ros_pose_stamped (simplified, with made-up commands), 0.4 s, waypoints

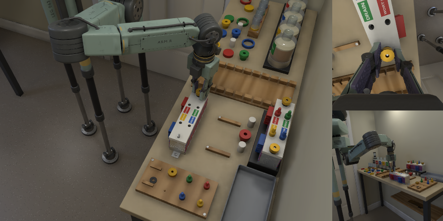R 584 34 95, 0 0 -100, -98 -18 0, 25. Base. Camera 1058 -512 889, -48 40 -78, 65 76 -1
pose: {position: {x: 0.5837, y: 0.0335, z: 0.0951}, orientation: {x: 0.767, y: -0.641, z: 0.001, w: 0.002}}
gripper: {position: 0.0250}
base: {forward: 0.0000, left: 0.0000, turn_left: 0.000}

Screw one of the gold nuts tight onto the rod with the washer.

pose: {position: {x: 0.5837, y: 0.0336, z: 0.0981}, orientation: {x: 0.960, y: -0.281, z: 0.002, w: 0.001}}
gripper: {position: 0.0353}
